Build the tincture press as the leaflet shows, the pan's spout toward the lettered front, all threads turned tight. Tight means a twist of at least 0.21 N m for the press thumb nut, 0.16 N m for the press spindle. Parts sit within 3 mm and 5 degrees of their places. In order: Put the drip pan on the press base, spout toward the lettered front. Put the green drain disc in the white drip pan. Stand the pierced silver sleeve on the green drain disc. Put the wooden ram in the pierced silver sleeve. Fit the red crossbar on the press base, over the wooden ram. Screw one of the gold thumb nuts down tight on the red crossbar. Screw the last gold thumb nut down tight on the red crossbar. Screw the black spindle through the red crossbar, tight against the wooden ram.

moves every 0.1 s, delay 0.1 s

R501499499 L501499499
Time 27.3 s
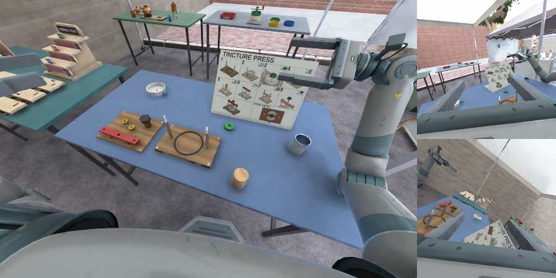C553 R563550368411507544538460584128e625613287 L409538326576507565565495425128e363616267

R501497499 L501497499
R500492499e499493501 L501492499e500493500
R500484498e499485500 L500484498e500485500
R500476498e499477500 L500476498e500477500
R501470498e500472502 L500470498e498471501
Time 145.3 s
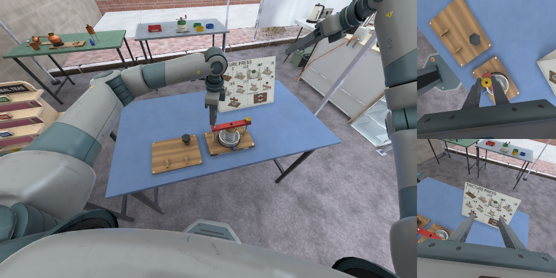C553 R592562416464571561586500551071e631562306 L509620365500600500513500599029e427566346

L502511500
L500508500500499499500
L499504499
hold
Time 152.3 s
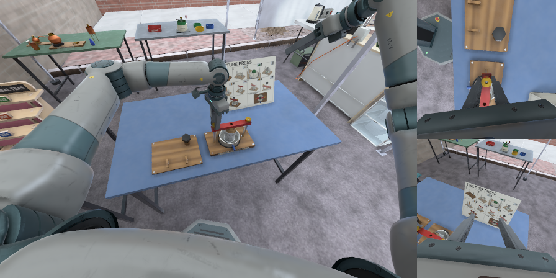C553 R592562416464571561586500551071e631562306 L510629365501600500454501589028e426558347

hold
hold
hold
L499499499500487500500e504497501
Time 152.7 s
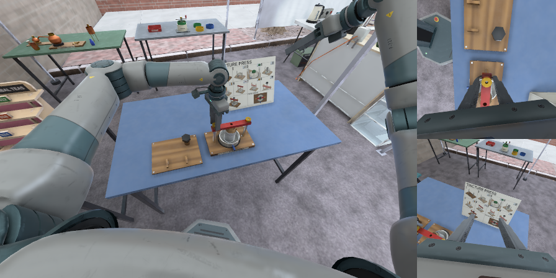C553 R592562416464571561586500551071e631562306 L510629365501600501455500589039e426558347

L499499499499465500500
L499499499499446500500
L499499499499436500500
L499500499500433500500
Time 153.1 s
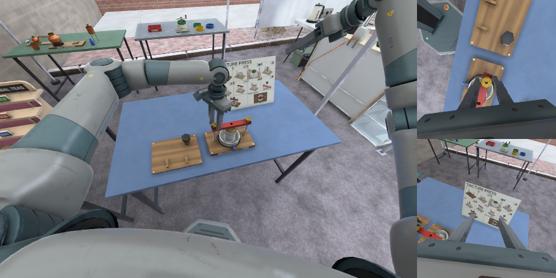C553 R592562416464571561586500551071e631562306 L510628365500600500422500563039e426558347

L500500499500432500500
L500499499500433500500
L500499499500433499500
L499499499500433499500
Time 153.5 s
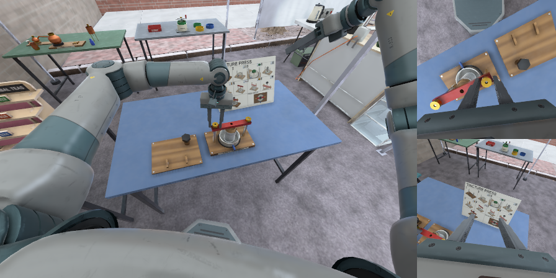C553 R592562416464571561586500551071e631562306 L510628365500600500401500486039e427559347

L499499499500432500500
L499499499500432500500
L499499499500432500500
L499499499500433500500
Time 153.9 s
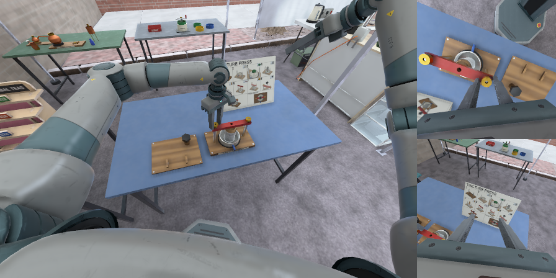C553 R592562416464571561586500551071e631562306 L510628365500600500443500418039e427561347

L499499499500433499500
L499499499500432499500
L499499499500432500500
L499499499500432500500
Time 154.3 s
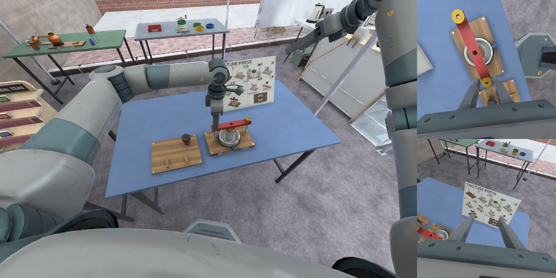C553 R592562416464571561586500551071e631562306 L510628365501600500522500402039e426563347

L499499499500433500500
L499500499500433500500
L499499499500433500500
L499499499500432500500e501505499
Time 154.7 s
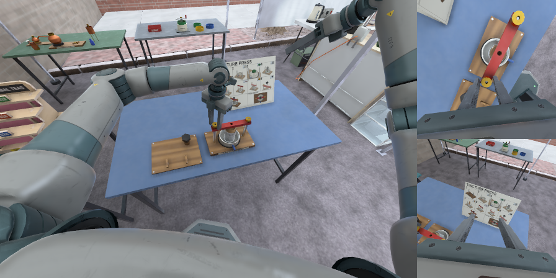C553 R592562416464571561586500551071e631562306 L510628365500600500586500449039e427565347

L500499499500432499500
L499500499500432499500
L499500499500433500500
L499499499500433500500
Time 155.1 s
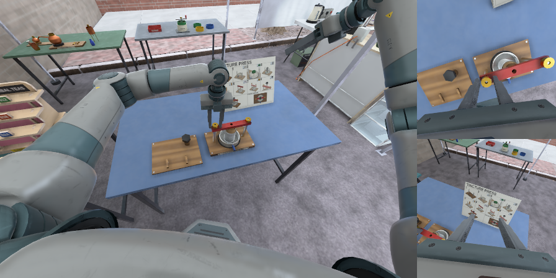C553 R592562416464571561586500551071e631563306 L510629366501600500596499529039e426568346

L499499499500433500500
L499499498500432500500
L499499499500432500500
L499499499500444500500e503504500
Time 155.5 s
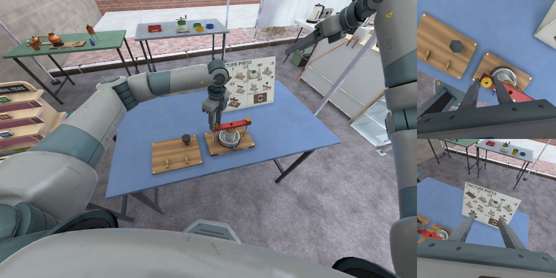C553 R592562416464571561586500551071e631563306 L510629365500600500544499590039e427571346

L499499499500467500500
hold
L500499499500497500500
L499499499500500500483
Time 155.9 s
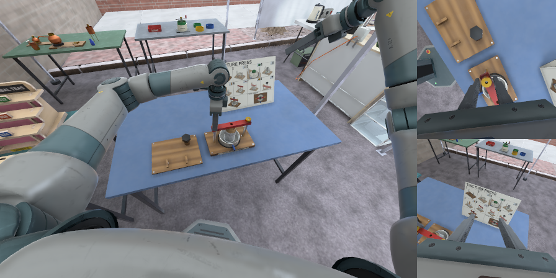C553 R592562416464571561586500551071e631562306 L510629365500600501506499600039e427571346

hold
L499499499
hold
L499499499500512500500
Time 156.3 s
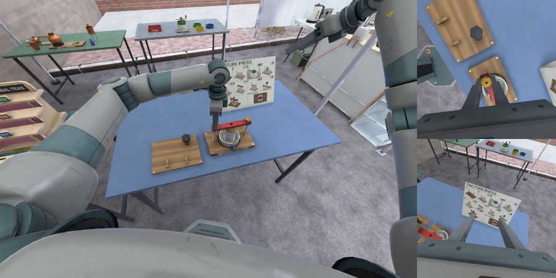C553 R592562416464571561586500551071e631562306 L510629365500600500506500600028e427571346

L499499499500534500492
L499499499500554500500
L499499499500564500500
L499499499500567500500
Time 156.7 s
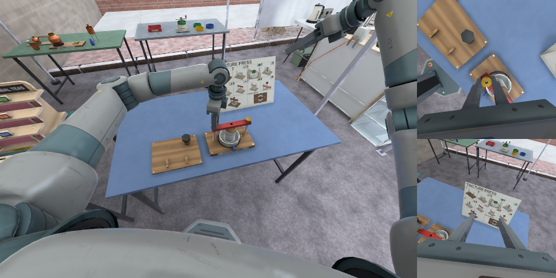C553 R592562416464571561586500551071e631562306 L510629365500600500547500588028e427569346

L499499499500568500500
L499499499500568500500
L499499499500568500500
L499499499500568500500
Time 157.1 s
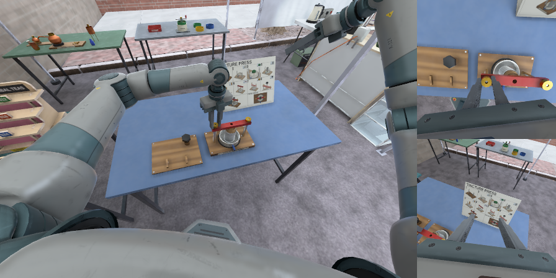C553 R592562416464571561586500551071e631562306 L510629365500600500597500526028e427567346

L499499499501568500500
L499499499501568500500
L499499499501568500500
L499499499501568500500
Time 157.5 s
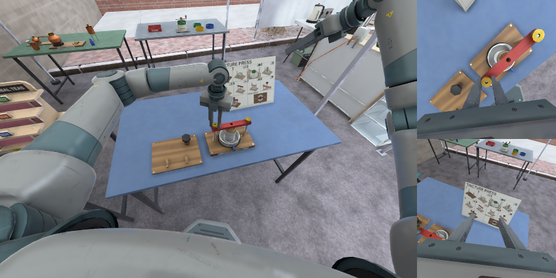C553 R592562416464571561586500551071e631562306 L510629365501600500585500447028e426565347

L499499499501568500500
L499499499501568500500
L499499499501568500500
L499499499501568500500
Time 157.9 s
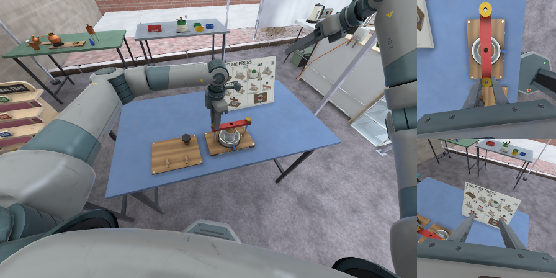C553 R592562416464571561586500551071e631562306 L510629365501600500518500402028e426563347

L499499499501568500500
L499499499501568500500
L499499499501568500500
L499499499501568500500
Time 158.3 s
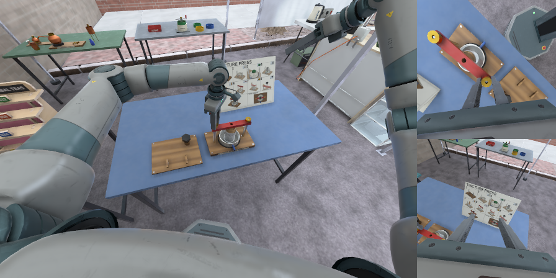C553 R592562416464571561586500551071e631562306 L510629365501600499440500420028e426561347

L499499499501568500500
L499499499501568500500e503494501
L499499499501568500500
L499499499501568500500
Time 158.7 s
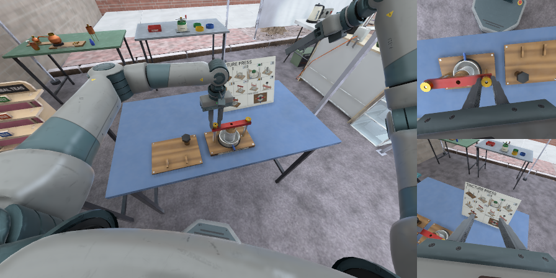C553 R592562416464571561586500551071e631562306 L510629365500600500400500490028e426559347

L499499499501568500500
L499499499501568500500
L499499499500568500500
L499499499500556500500
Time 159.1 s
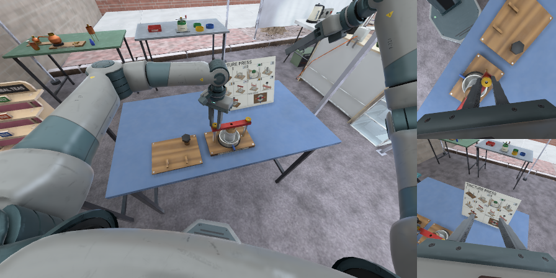C553 R592562416464571561586500551071e631562306 L510629365500600500425500567028e426558347

L499499499500534500500
hold
hold
hold
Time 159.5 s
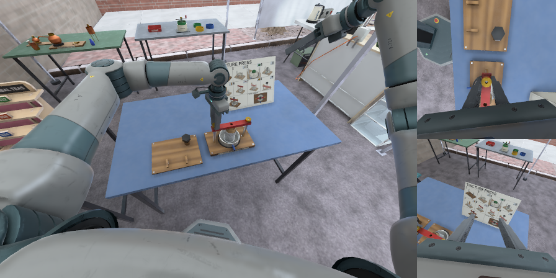C553 R592562416464571561586500551071e631562306 L510629365500600500457500590028e426558347

hold
L499499499500500500511
hold
hold
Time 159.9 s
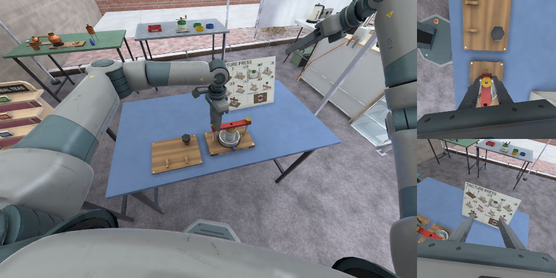C553 R592562416464571561586500551071e631562306 L510629365500600500457500590039e427558347

hold
L499499499500488500500
L499499499500466500500
L499499499500446500500
L499499499500436499500
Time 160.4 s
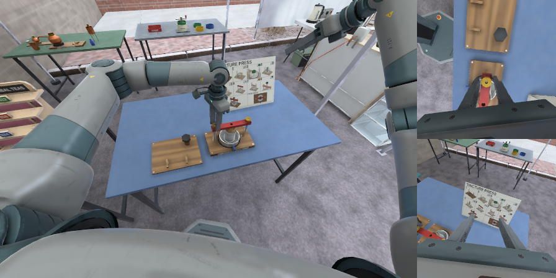C553 R592562416464571561586500551071e631562306 L510629365500600500438500578039e427558347

L499499499500433499500
L499499499500432500500
L499499499500432500500e501501500
L500500499500432500500
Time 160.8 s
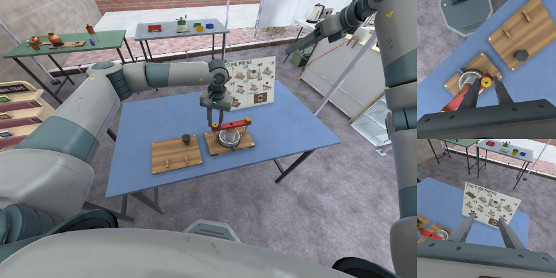C553 R592562416464571561586500551071e631562306 L510629365500600500400500509039e426560347

L499500499500433500500
L499499499500433500500
L499499499500432499500
L499499499500432499500
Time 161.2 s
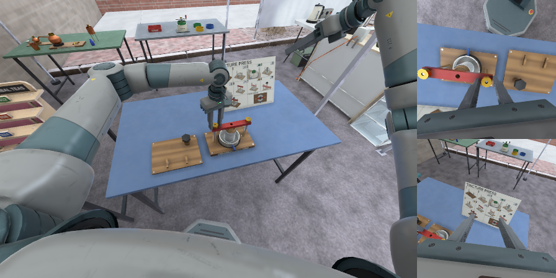C553 R592562416464571561586500551071e631562306 L510629366500600500426500433039e426561347

L499499499500432499500
L499499499500433500500
L499499499500433500500
L499499499500433500500
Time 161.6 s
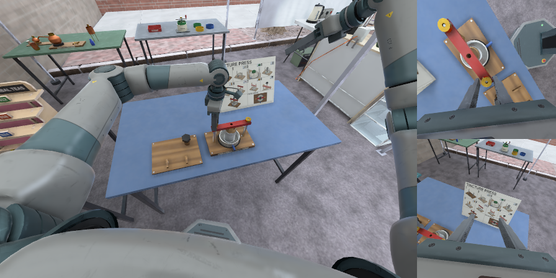C553 R592562416464571561586500551071e631562306 L510629365500600500499500400039e426563347

L499499499500432500500
L500499499500432499500
L500499499500432499500
L499499499500433499500e502503500
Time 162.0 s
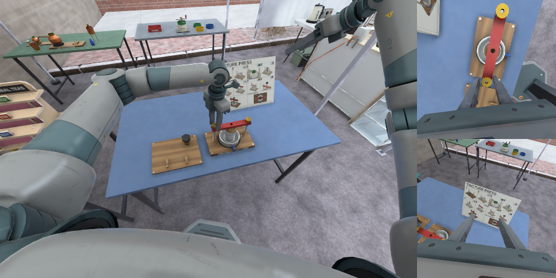C553 R592562416464571561586500551071e631562306 L510629365500600500573500431039e426565346

L499499499500433500500
L499499499500432500500
L499499499500432500500
L499500499500432500500
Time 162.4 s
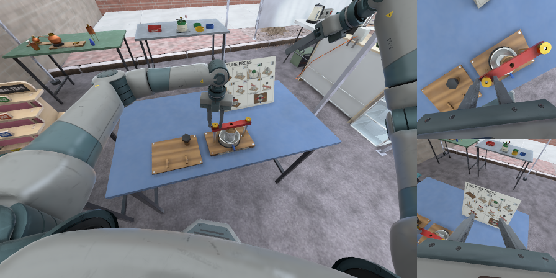C553 R592562416464571561586500551071e631562306 L510629366500600500600500506039e427566346

L499500499500433500500
L499499498500433499500
L499499499500433499500
L499499499500432500500
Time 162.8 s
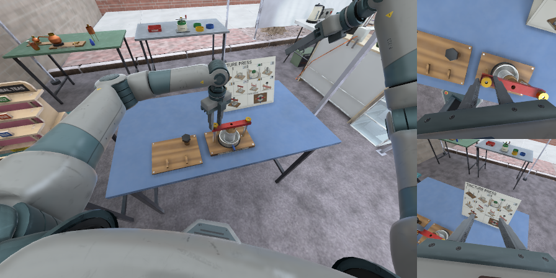C553 R592562416464571561586500551071e631562306 L510629365500600500564499577039e427570346

L499499499499444500500
L500499499499466500500
hold
hold
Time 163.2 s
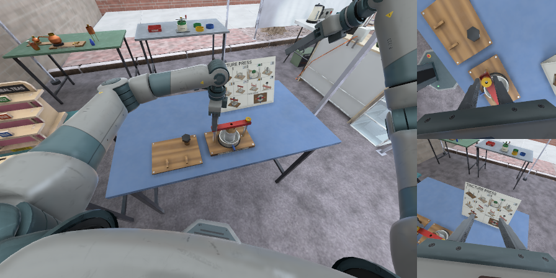C553 R592562416464571561586500551071e631562306 L510629365500600500509500600039e427572346

L499499499500500500483
hold
hold
hold
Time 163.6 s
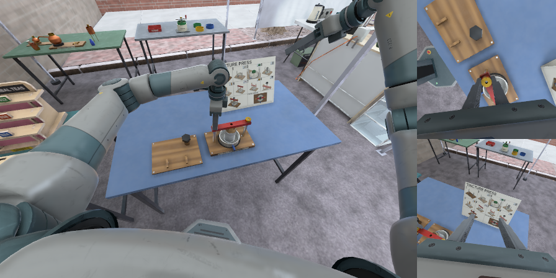C553 R592562416464571561586500551071e631562306 L510629365500600500508500600028e427572346

L499499499501513500493
L499499499501534500500
L499499499501554500500
L499499499501564500500
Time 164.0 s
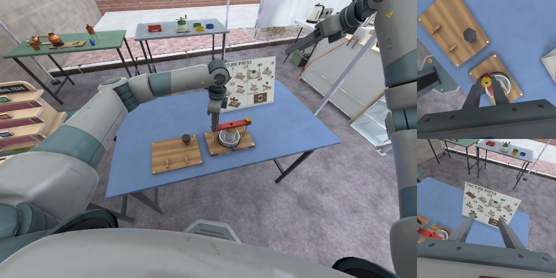C553 R592562416464571561586500551071e631562306 L510629365500600500540500592028e427571346

L499499499501567500500
L499499499501568500500
L499499499501568500500
L499499499501568500500
